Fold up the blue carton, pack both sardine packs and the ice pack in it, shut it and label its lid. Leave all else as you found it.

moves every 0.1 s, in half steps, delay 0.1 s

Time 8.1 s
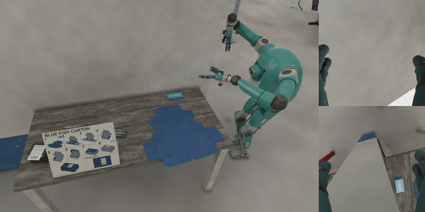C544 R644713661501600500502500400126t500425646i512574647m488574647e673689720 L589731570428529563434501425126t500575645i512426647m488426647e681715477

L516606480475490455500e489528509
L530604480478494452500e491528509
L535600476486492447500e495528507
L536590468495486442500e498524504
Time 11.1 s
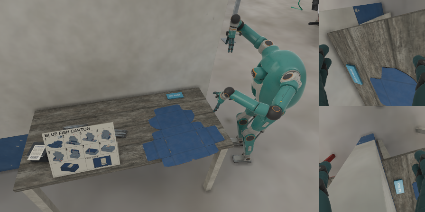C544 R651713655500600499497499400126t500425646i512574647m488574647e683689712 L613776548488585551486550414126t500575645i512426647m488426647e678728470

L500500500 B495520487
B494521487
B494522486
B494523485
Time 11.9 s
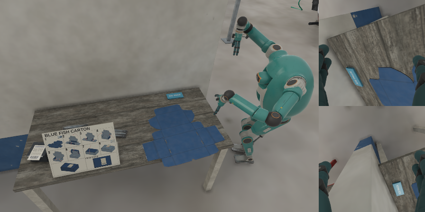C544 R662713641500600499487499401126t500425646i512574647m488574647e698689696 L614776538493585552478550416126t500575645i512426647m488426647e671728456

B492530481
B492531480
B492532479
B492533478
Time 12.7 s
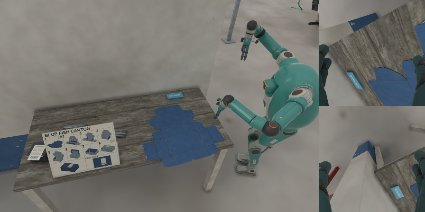C544 R674713622500600499475499403126t500425646i512574647m488574647e718689671 L613776527500585552468550419126t500575645i512426647m488426647e659728436

B490537476
B490538475
B490538475
B490539474
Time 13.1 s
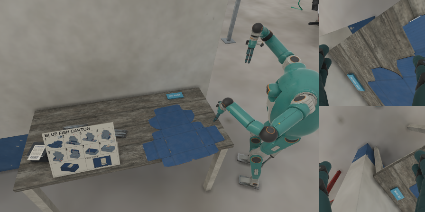C544 R680713611500600499467499405126t500425646i512574647m488574647e727689656 L612776520504585552462550422126t500575645i512426647m488426647e651728426

B490540474
B490541474
B490541474
B490540474
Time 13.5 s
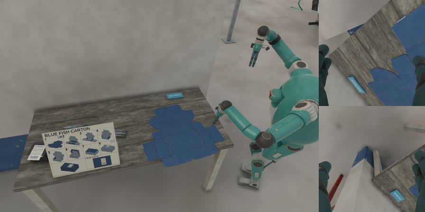C544 R685713595500600499459499409126t500425646i512574647m488574647e736689639 L610776511508585552455550426126t500575645i512426647m488426647e642728416

B490540473
B490541472
B490541473
B489542473
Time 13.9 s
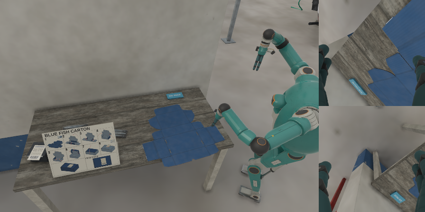C544 R689713584500600499453499412126t500425646i512574647m488574647e744689621 L608776505512585551450550429126t500575645i512426647m488426647e631728407

B489541473
B490541473
B490541474
B490541474
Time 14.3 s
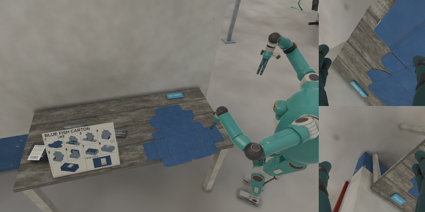C544 R693713568500600499445499417126t500425646i512574647m488574647e750689602 L605777497517585550443550434126t500575645i512426647m488426647e620728398

B490540473
B490540473
B490540474
B490540475
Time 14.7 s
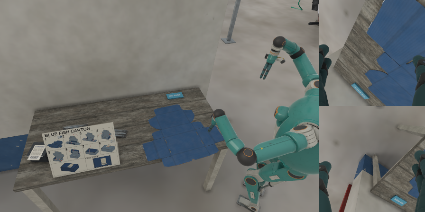C544 R695713556500600499439499421126t500425646i512574647m488574647e754689583 L602776491520585548439549438126t500575645i512426647m488426647e608728390

B490538475
B490538475
B490538475
B491537476
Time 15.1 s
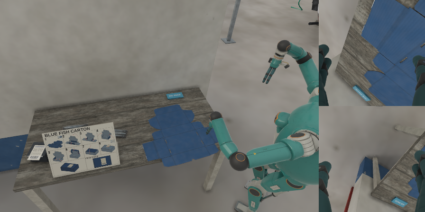C544 R696713542500600499433499426126t500425646i512574647m488574647e757689565 L598776485524585547434549443126t500575645i512426647m488426647e597728384

B491536477
B491535477
B491534477
B491534478
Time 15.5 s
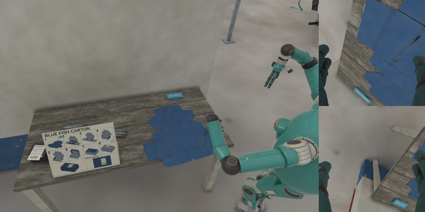C544 R695713528500600499427499431126t500425646i512574647m488574647e758689548 L594776479528585545430550449126t500575645i512426647m488426647e586728379

B492533479
B492532479
B492530480
B492529481
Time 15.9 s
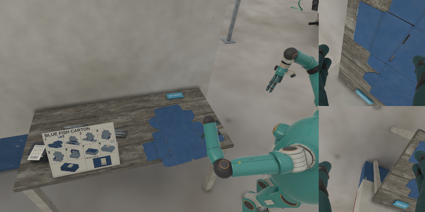C544 R694713518500600499424499435126t500425646i512574647m488574647e759689533 L590777475530585543427550453126t500575645i512426647m488426647e576728375

B493528482
B493527482
B493525483
B494524484
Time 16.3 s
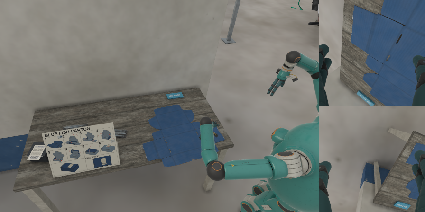C544 R693713508500600499420500440126t500425646i512574647m488574647e758689520 L586777470533585541425550457126t500575645i512426647m488426647e567728372

B494523485
B494522486
B495520487
B495519488
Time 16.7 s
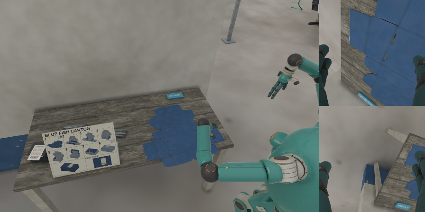C544 R692713501500600499418500443126t500425646i512574647m488574647e757689510 L584776468534585540423550460126t500575645i512426647m488426647e559728370

B495517489
B496515490
B497514490
B497513491
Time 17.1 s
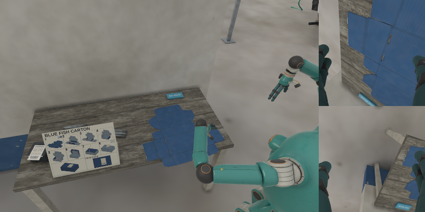C544 R691713495500600499416499446126t500425646i512574647m488574647e756689502 L581776466535585539422550463126t500575645i512426647m488426647e554728369

B497511493
B497510494
B497508495
B498506496
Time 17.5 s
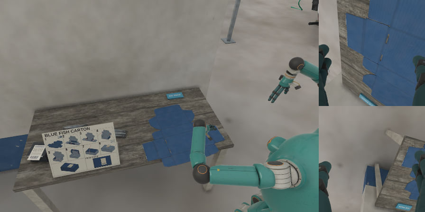C544 R690713492500600499415500448126t500425646i512574647m488574647e755689497 L580776465536585538421550464126t500575645i512426647m488426647e551728368

B499505497
B499503497
B500502499
hold
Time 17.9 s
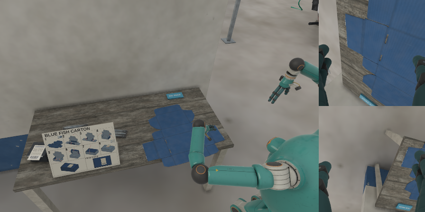C544 R689713491500600499415500448126t500425646i512574647m488574647e755689496 L579777464536585538421550465126t500575645i512426647m488426647e549728368

B501503499
B501507498
B502511497
B504514496
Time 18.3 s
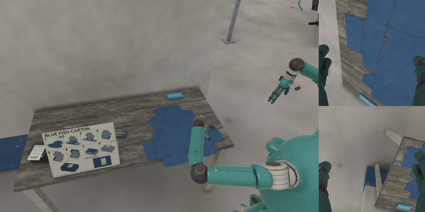C544 R688713490500600499414499448126t500425646i512574647m488574647e753689494 L578776464536585538420549465126t500575645i512426647m488426647e547728368

B505517495
B505521495
B505524494
B506526493
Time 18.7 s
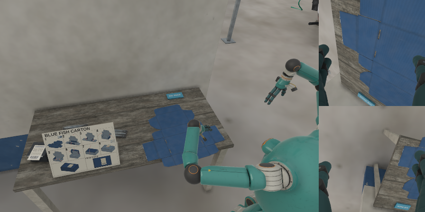C544 R681713488500600499413499450126t500425646i512574647m488574647e746689491 L570777463537585537420549466126t500575645i512426647m488426647e538728367

B507528492
B508530492
B508533491
B508534491
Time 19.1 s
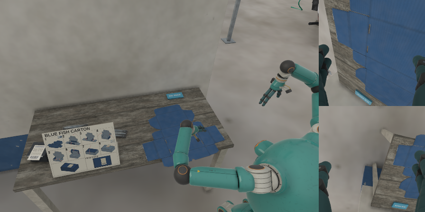C544 R670713484500600499412499452126t500425646i512574647m488574647e736689485 L559777462538585536419549468126t500575645i512426647m488426647e525728367

B509536491
B509537490
B510538490
B510538490
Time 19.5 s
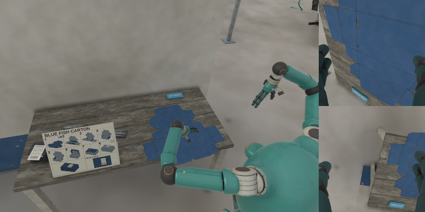C544 R657713479500600499411499455126t500425646i512574647m488574647e723689478 L546777461539585535418550471126t500575645i512426647m488426647e508728367

B510539490
B509539490
B509538490
B509537490
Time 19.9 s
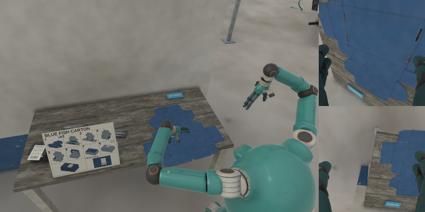C544 R643713475500600499409499457126t500425646i512574647m488574647e709689472 L531776460540585534417550473126t500575645i512426647m488426647e491728367

B509536490
B509535490
B509533491
B508531492
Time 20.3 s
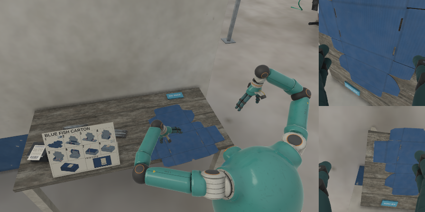C544 R631713471500600499408500460126t500425646i512574647m488574647e697689467 L518777460541585533417550476126t500575645i512426647m488426647e476728368

B507529492
B506527493
B506525494
B505522494
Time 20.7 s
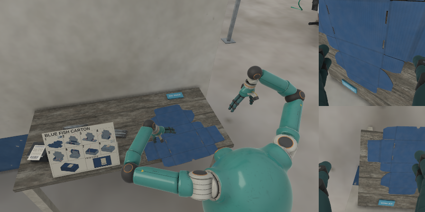C544 R621713469500600499407499462126t500425646i512574647m488574647e686689463 L508776459542585532416550477126t500575645i512426647m488426647e463728369

B505518495
B504515496
B503512497
B502508498
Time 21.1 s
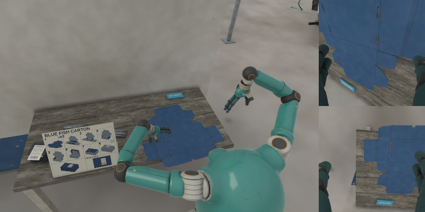C544 R615713468500600499407500463126t500425646i512574647m488574647e681689461 L503777460542585531416550479126t500575645i512426647m488426647e456728370

B501505499
hold
hold
R496520515499502506500t500501500i500499500m500499500e513504494 L513504507496500504500t500498500i500502500m500502500
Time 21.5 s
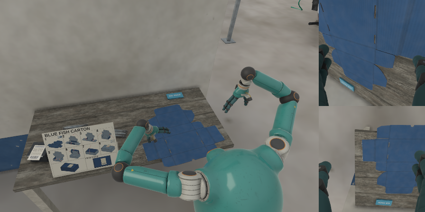C544 R614713467500600499407500464126t500425646i512574647m488574647e680689460 L501776460542585531416550479126t500575645i512426647m488426647e455728370

R489542529495504513500t500510500i500490500m500490500e521516493 L523510511495500507500t500490500i500510500m500510500
R488552538496504517500t500512500i500488500m500488500 L528514513493500509500t500488500i500512500m500512500
R488550538496504517500t500511500i500489500m500489500 L528512515493500509500t500489500i500511500m500511500
R488548536496504517500t500508499i500490499m500490499 L528514513493500509500t500492500i500511500m500511500
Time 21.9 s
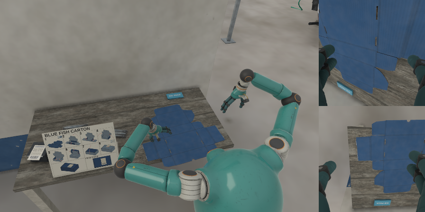C544 R612723474489599496407488466109t500436646i512562647m488562647e684694459 L507779462537589527413543477108t500564646i512438647m488438647e458729377

R486550534496502517500t500506500i500489500m500489500 L528514513495500509500t500494500i500511500m500511500
R486550536498504516500t500506500i500489500m500489500 L528514515493500509500t500494500i500511500m500511500
R488550536496504517500t500506500i500488500m500488500 L526512515493498509500t500494500i500511500m500511500
R490550535496504517500t500507500i500489500m500489500 L528512513493500509500t500493500i500511500m500511500
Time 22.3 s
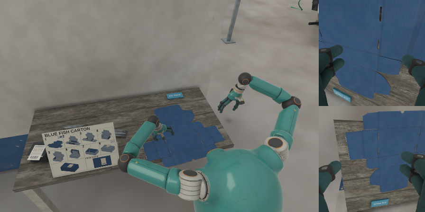C544 R608733482477597493408476469089t500444646i512550647m488550647e687700459 L513782465531592522410536474088t500556646i512450647m488450647e461730385

R488550536496504517500t500508500i500489500m500489500 L528514513493500509500t500493500i500511500m500511500
R488548536498504514500t500508500i500488500m500488500 L528514513493500509500t500492500i500511500m500511500
R486550534498504514500t500509500i500488500m500488500 L528514515495500509500t500491500i500512500m500512500
R486550534496504517500t500509500i500488500m500488500 L528512513495500509500t500491500i500512500m500512500
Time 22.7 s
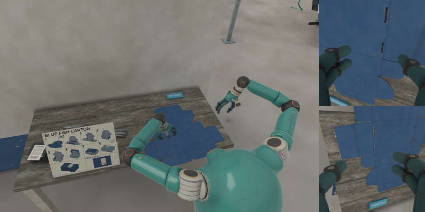C544 R605744489466594492410465473066t500453646i512536647m488536647e688707459 L518785468524595518408529473067t500547646i512463647m488463647e466731393

R486550534496504517500t500509500i500495500m500495500 L528512513493500509500t500491500i500505500m500505500
R488550536496504517500t500510500i500495500m500495500e500526500 L528514513493500509500t500491500i500505500m500505500
R488550536496504517500t500512500 L528514515493500509500t500489500
R488550534498504516500t500502499i500496499m500496499 L526512513493500509500t500498499i500504499m500504499
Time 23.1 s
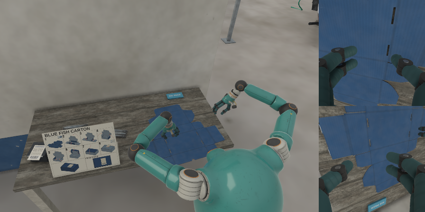C544 R602756498452587489416451478045t500466646i512529647m488529647e688713459 L525788471517598512406520472046t500534646i512471647m488471647e473731401

R488554534496504515500t500510498i500491498m500491498 L528516513493498509500t500490498i500510498m500510498
R486550534496504515500t500502500i500498500m500498500 L528514513495500511500t500497500i500501500m500501500
R486550534496504517500t500511498i500494499m500494499 L528512513495500509500t500489498i500506499m500506499
R488550534496504517500t500501501i500504501m500504501 L528512513493500509500t500499501i500496501m500496501
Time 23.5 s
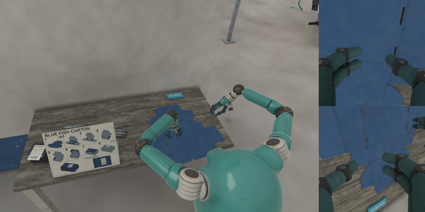C544 R599766505443581488421442481036t500471645i512524646m488524646e685722460 L530791473511599508405513471037t500529645i512475646m488475646e480732408

R488550534498504514500 L528514513493500509500
R486550534498504514500 L528516513495500509500
R486550534496504517500 L526516513495500509500t500501500
R488550532496504517500 L524516513495500507500
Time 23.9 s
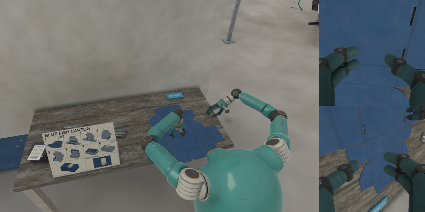C544 R596776512434574487428432485039t500472646i512527647m488527647e680732462 L536794476504600503405505470039t500529646i512473647m488473647e488732414

R487554530498504514500 L521520512495500507500
R489554527498504514500e470536504 L519522508496500504500
R491556523498504514500 L519526506498500504500
R492558517497504512500 L515530506498500502500
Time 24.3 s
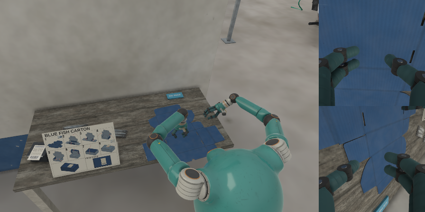C544 R593788518425565487436424489039t500472646i512527647m488527647e674741462 L540799478500600500404500470039t500529645i512472647m488472647e495734418

R493560513497504512500 L513530505
R495562511497504512500 L510530503
R495560509499504510500 L510530503
R495544505501502506500 L504526504
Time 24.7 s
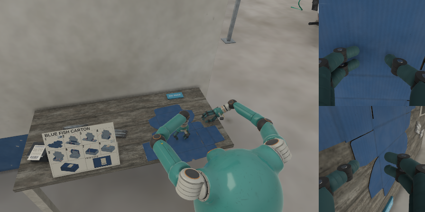C544 R592801521420558488442419492039t500472646i512527647m488527647e666750461 L543806479500600500405500470039t500529645i512472647m488472647e499737419

R496526500 L502522500
R498516500 L500520500
R498520498 L500520500
Rt500496501 L498516500e500500502
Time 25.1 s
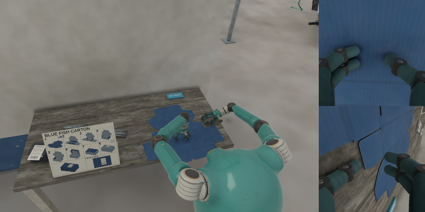C544 R591805521419557489443418491034t500476644i512527647m488527647e663751461 L543809479500600500404500470039t500529645i512473646m488473647e500739418

R496514498498500500500t500494501
Rt500491502
Rt500489503
R496508498t500487503 Li500498501
R492504499t500485503 L498518500t500499501m500498500
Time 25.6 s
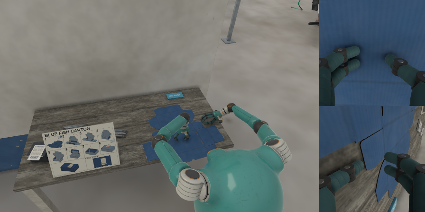C544 R591805521419557489443418492032t500478644i512527647m488527647e663752461 L543809479500600500404500470039t500530645i512473646m488473646e500738419

R488500499t500484503
R486498498t500484503 Lt500498501i500497501
R486498498t500485503 Lm500498501
R484502498
